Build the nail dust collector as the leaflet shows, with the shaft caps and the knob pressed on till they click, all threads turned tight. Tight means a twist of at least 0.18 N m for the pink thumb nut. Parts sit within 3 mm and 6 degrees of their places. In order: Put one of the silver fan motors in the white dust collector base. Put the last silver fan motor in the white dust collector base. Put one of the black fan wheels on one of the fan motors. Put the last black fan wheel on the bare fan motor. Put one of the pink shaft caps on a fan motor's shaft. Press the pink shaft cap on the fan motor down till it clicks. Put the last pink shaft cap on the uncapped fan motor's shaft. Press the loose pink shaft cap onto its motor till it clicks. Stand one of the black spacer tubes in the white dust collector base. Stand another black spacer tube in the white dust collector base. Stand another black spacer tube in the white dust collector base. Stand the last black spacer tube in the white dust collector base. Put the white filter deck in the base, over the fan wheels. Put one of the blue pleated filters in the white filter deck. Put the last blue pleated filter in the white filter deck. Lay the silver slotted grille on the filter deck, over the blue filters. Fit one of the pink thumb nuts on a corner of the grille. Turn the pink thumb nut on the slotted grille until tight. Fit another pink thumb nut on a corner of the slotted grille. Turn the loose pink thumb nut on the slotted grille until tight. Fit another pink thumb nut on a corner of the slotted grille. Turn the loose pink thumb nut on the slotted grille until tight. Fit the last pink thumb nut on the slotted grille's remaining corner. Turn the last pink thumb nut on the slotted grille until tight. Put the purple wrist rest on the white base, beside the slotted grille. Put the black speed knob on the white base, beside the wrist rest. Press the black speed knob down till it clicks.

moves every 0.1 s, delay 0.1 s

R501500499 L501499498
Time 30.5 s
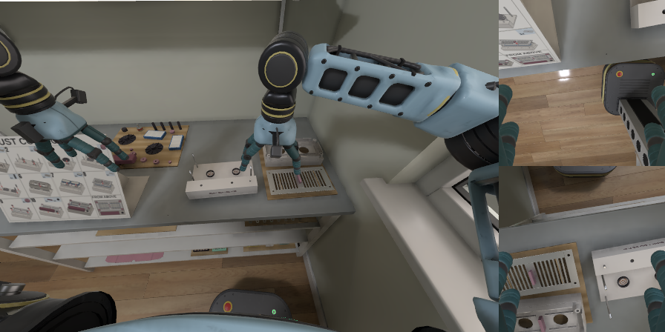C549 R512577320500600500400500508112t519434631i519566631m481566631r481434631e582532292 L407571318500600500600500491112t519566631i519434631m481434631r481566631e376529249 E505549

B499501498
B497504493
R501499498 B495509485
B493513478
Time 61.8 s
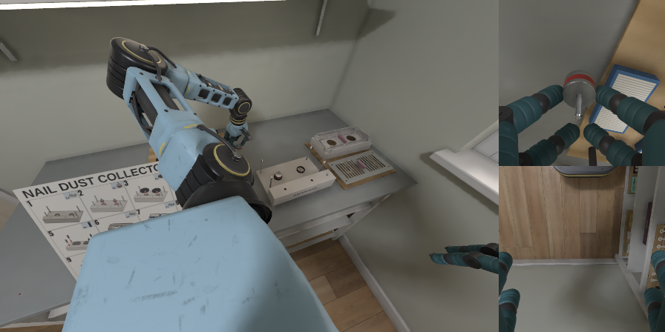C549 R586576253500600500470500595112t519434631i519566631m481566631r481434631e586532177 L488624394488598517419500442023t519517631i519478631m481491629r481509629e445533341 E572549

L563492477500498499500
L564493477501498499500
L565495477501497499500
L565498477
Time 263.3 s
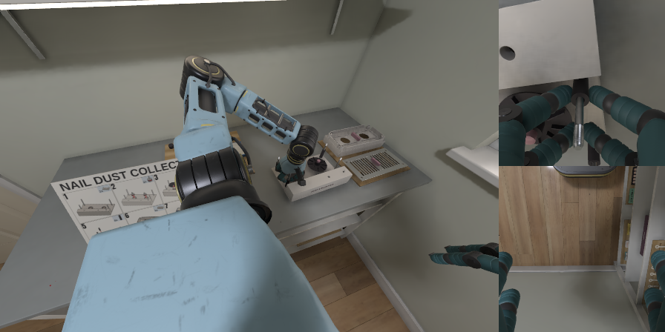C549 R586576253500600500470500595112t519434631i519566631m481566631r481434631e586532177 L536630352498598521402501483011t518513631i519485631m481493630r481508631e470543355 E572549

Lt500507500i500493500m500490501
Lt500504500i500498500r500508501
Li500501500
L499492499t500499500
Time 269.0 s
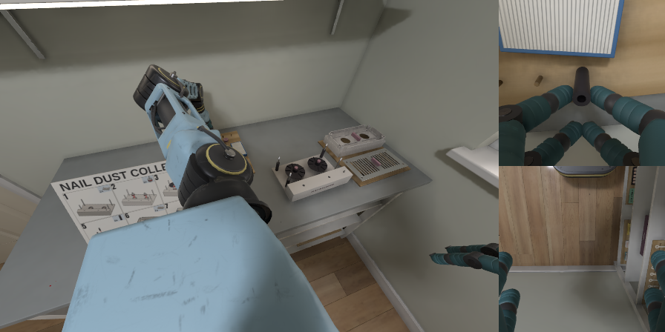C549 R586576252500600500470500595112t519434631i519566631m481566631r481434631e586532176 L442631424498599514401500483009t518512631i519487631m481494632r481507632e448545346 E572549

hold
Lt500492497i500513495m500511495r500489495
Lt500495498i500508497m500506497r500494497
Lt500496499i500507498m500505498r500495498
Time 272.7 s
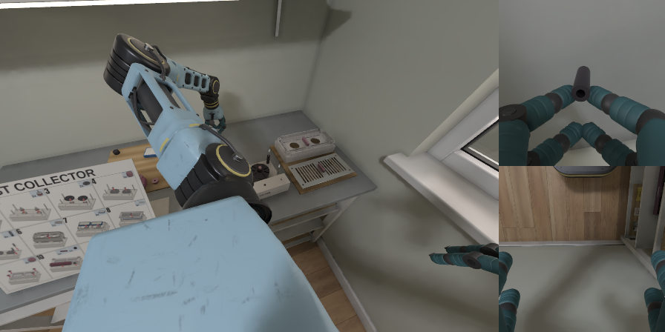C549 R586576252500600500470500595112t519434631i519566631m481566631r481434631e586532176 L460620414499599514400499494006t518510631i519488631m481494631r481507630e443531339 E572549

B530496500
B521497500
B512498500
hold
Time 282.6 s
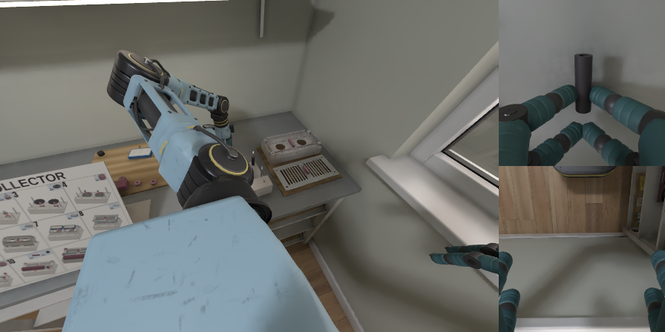C549 R586576253500600500470500595112t519434631i519566631m481566631r481434631e586532176 L472636397506600500499500600008t518513631i519489632m481495631r481507630e442537339 E572549

hold
hold
hold
L500503499
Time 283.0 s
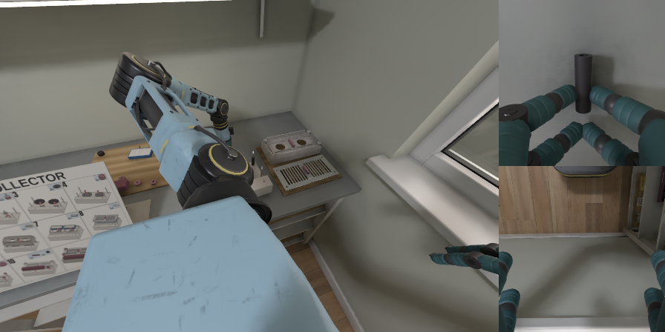C549 R586576253500600500470500595112t519434631i519566631m481566631r481434631e586532177 L471638397505600500499500600008t518513631i519489632m481495631r481507630e442538340 E572549

L500506499
L500508498
L499507498
hold
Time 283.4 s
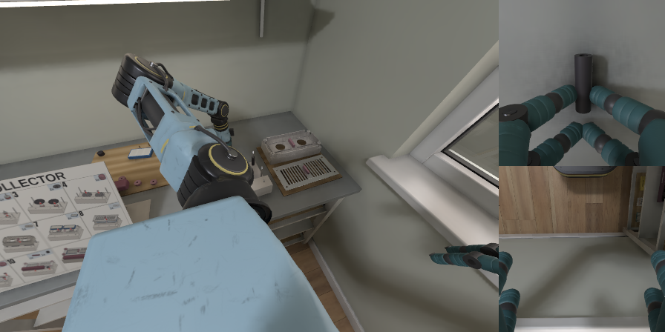C549 R586576253500600500470500595112t519434631i519566631m481566631r481434631e586532177 L472640397505600500499500600008t518513631i519489632m481495631r481507630e443539341 E572549

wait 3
Lt500497499i500506498m500503499r500497499
Lt500501500i500501500m500501500r500501500
Lt500502500i500498500m500498500r500502500
Lt500504500i500496500m500496500r500504500
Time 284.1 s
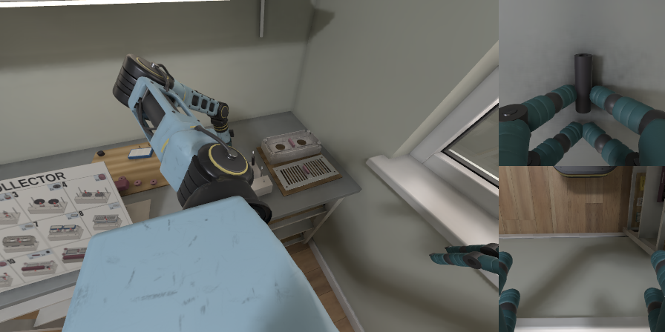C549 R586576253500600500470500595112t519434631i519566631m481566631r481434631e586532177 L471641397505600500499500600009t518514631i519488632m481494631r481507631e443539341 E572549

Lt500510500i500488499m500485500r500512500
Lt500510500r500512500
Lt500504500i500493499m500488500r500510500
Lr500506500
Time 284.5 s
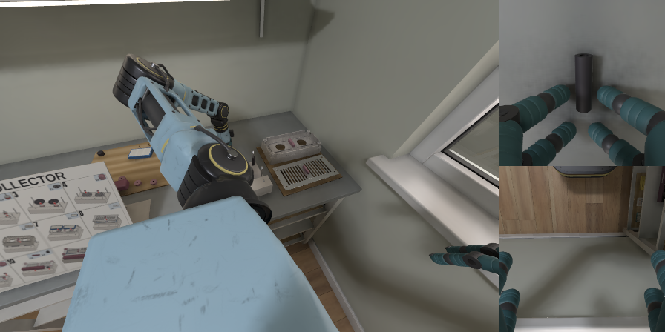C549 R586576253500600500470500595112t519434631i519566631m481566631r481434631e586532177 L471640397505600500499500600026t518522631i519480632m481484631r481516631e443539341 E572549

hold
hold
L500493499m500499500
L500481499
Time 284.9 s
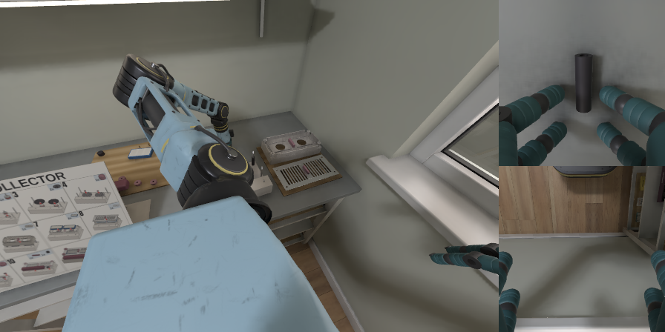C549 R586576253500600500470500595112t519434631i519566631m481566631r481434631e586532177 L471640397505600500499500600028t518522631i519478631m481479631r481522631e443539341 E572549

L500475499500500507500
L500478498500500519500
L501485499499499531500
L501491499499499539500
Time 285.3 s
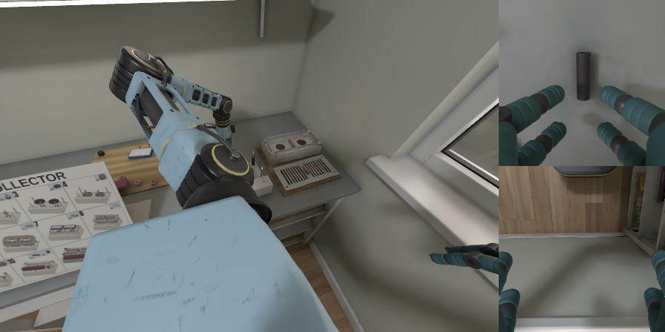C549 R586576253500600500470500595112t519434631i519566631m481566631r481434631e587532177 L471634397494600500499500600028t518522631i519478631m481478631r481522631e444536340 E572549

L500494500499499543500
L498495500500500545500
L497497500500500546500
L496498499500500545500
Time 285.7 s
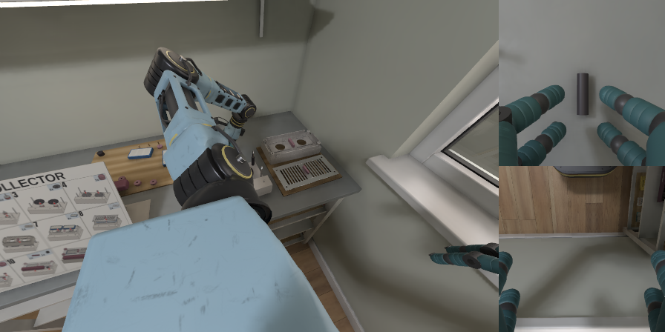C549 R586576253500600500470500595112t519434631i519566631m481566631r481434631e586532177 L470631397449586499499501600028t518522631i519478631m481478631r481522631e455538349 E572549

L495500499500500542500
L495501498500500536500
L496501498500500526500
L498500498501500515500
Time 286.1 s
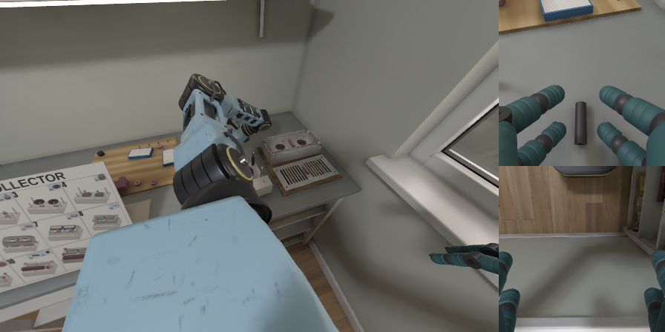C549 R586576252500600500470500595112t519434631i519566631m481566631r481434631e586532176 L467631397415553498498500600028t518522631i519478631m481478631r481522631e469556355 E572549

hold
L499499498500500503500
hold
hold
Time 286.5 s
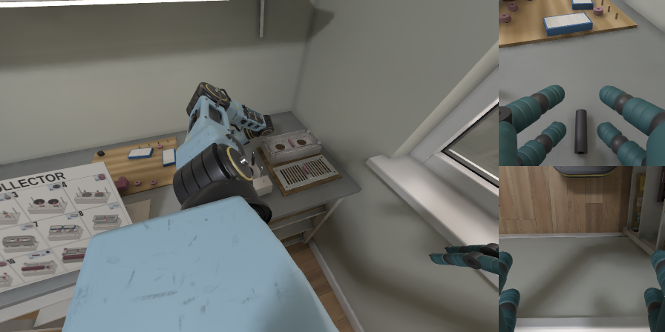C549 R586576252500600500470500595112t519434631i519566631m481566631r481434631e586532176 L467630397412547498498500600028t518522631i519478631m481478631r481522631e471558355 E572549

hold
L500508498
L500516498
L500520498
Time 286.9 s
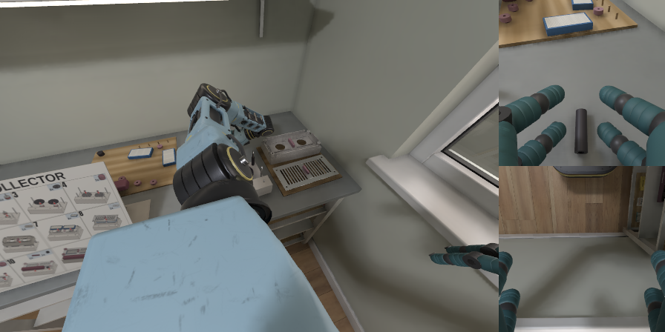C549 R586576253500600500470500595112t519434631i519566631m481566631r481434631e586532177 L467633397412547498498500600028t518522631i519478631m481478631r481522631e472560355 E572549

L500518499
L500512499
hold
hold
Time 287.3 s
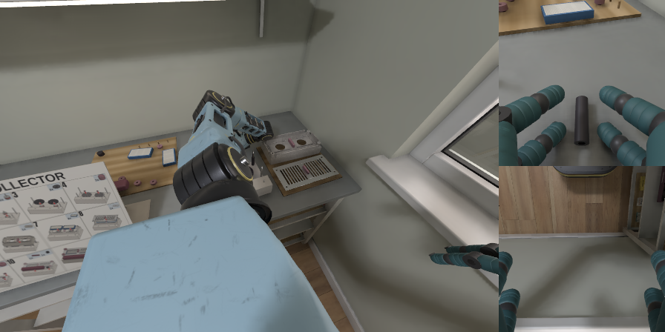C549 R586576252500600500470500595112t519434631i519566631m481566631r481434631e586532176 L467638397412547498498500600028t518522631i519478631m481478631r481522631e474563355 E572549

Lt500495500i500505500m500505500r500495500
hold
Lt500495500m500505500
Lt500495500i500505500m500505500r500495500
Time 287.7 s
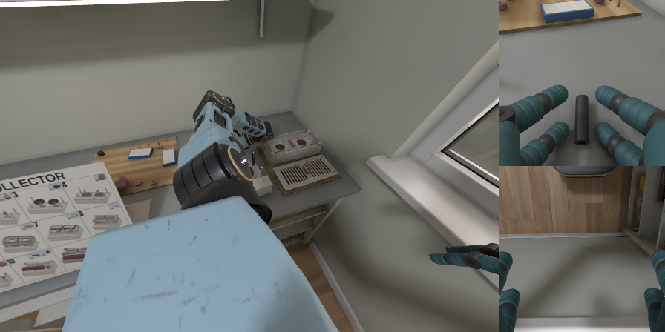C549 R586576253500600500470500595112t519434631i519566631m481566631r481434631e586532176 L467638397412547498498500600020t518518631i519481631m481482631r481518631e474564355 E572549

Lt500495500i500505500m500505500r500495500
Lt500495500m500505500r500495500
Lt500495500i500505500m500505500r500495500
Lt500495500i500505500m500505500r500495500
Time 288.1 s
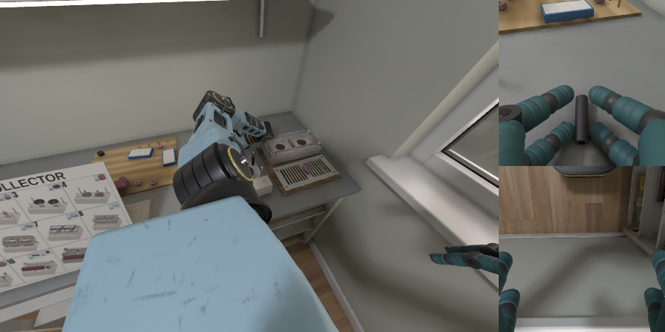C549 R586576253500600500470500595112t519434631i519566631m481566631r481434631e586532176 L467638397412547498498500600009t518512631i519487631m481487631r481514631e474564355 E572549

Lt500495500m500500499r500500499
Lt500495500i500505500m500500499r500500499
Lt500495500i500505500m500500499
Li500505500
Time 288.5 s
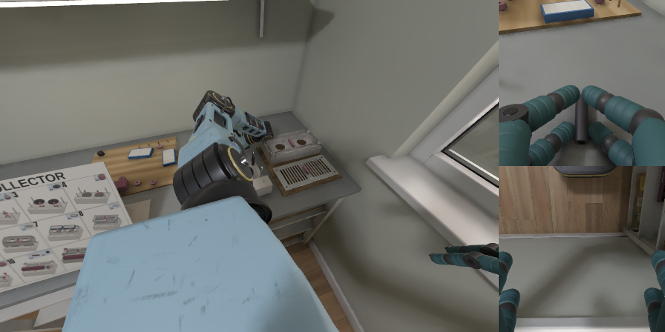C549 R586576253500600500470500595112t519434631i519566631m481566631r481434631e586532176 L467638397412547498498500600000t518507631i519491631m481486631r481514631e474564355 E572549

Lt500498499i500502499m500502499r500498499
Lt500497498i500504497m500506498r500495498
Li500504497
Lt500496499i500505498r500494499
Lt500496499
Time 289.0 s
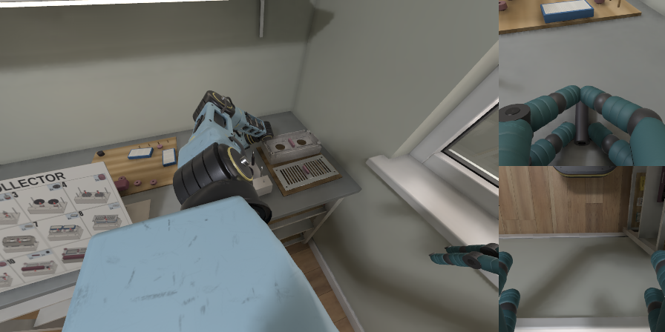C549 R586576253500600500470500595112t519434631i519566631m481566631r481434631e586532176 L467638397412547498498500600000t518505631i519492630m481487631r481513630e474564355 E572549

hold
hold
hold
L499487499501499497500r500495498
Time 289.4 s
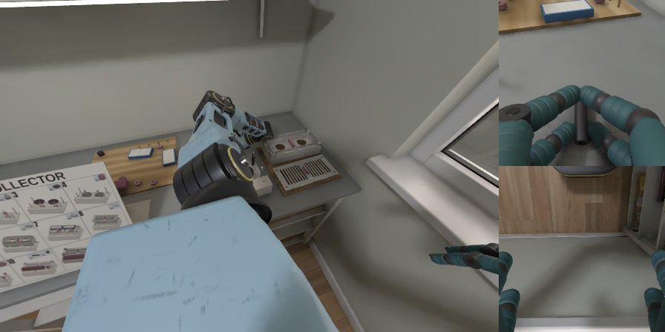C549 R586576253500600500470500595112t519434631i519566631m481566631r481434631e586532176 L467638397412547498498500600000t518504631i519492631m481487631r481513631e474564355 E572549

L499476499501497491500
L498470499502493479500
L496472498503488467500t500498498
L495475498505485458500i500505498e458440483
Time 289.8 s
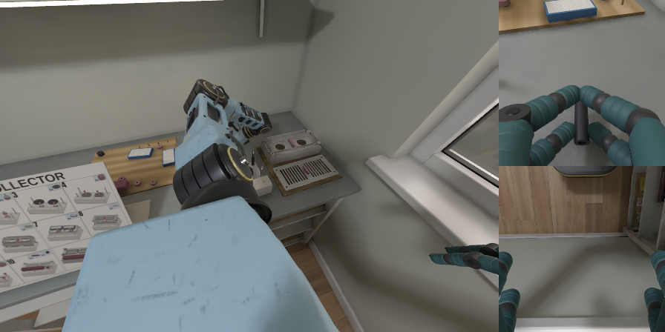C549 R586576252500600500470500595112t519434631i519566631m481566631r481434631e586532176 L467632397419558495494499600000t518504631i519492631m481487631r481513631e469557355 E572549

L494478498507484454500e453443474
L490482496509483453500e449452466
L487487494511483453500i500504498e446462458
L486496493514483453500
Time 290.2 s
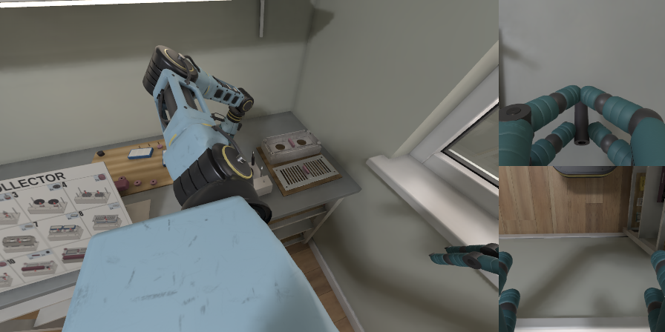C549 R586576252500600500470500595112t519434631i519566631m481566631r481434631e586532176 L466626396458590491476499597000t518505630i519492631m481487631r481513631e455537348 E572549

L487504493516483453500
L489511494518483455500
L491513496519484458500
L494513496517486466500
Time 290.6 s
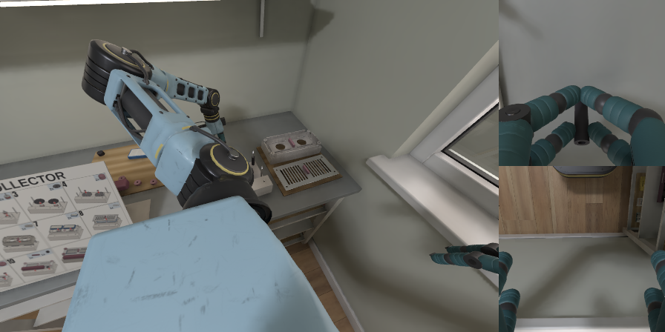C549 R586576253500600500470500595112t519434631i519566631m481566631r481434631e586532177 L464627395509599505458499591000t518505630i519492631m481487631r481513631e437532333 E572549

L496511497514490474500t500498499
L498508497510493482500
L499506498507495487500
hold
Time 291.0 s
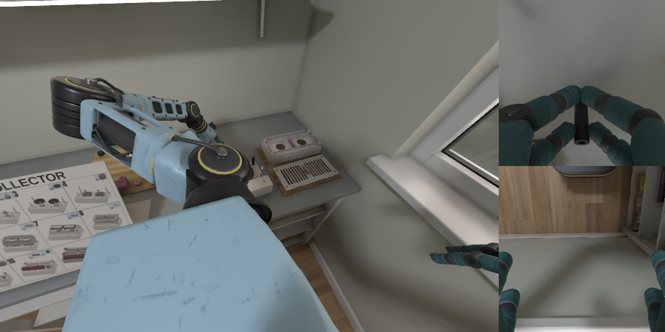C549 R586576253500600500470500595112t519434631i519566631m481566631r481434631e587532177 L463631395535591522448500585000t518505630i519493630m481487631r481513631e426541320 E572549

hold
hold
L499499499501500500500
Li500503498
